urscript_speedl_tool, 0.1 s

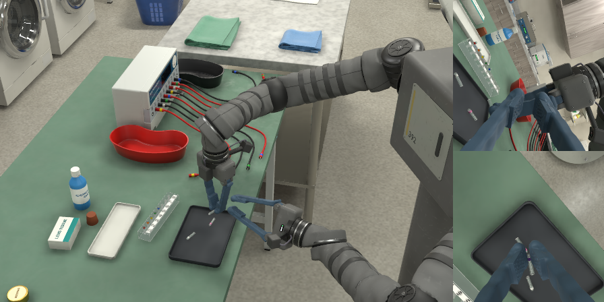R -40 1064 1191, 0 100 0, 68 0 -74, 4. L 9 991 1112, -83 0 56, 28 -87 41, 13. Camera 1130, -1 60 80, 100 2 0

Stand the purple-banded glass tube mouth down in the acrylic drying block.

speedl(in_tool([-0.040, -0.005, -0.065, 0.01, -0.01, 1.75]), a=5) # right
rq_move(245) # right
speedl(in_tool([0.000, 0.001, 0.065, 0.00, 0.00, 0.00]), a=5) # left
rq_move(228) # left
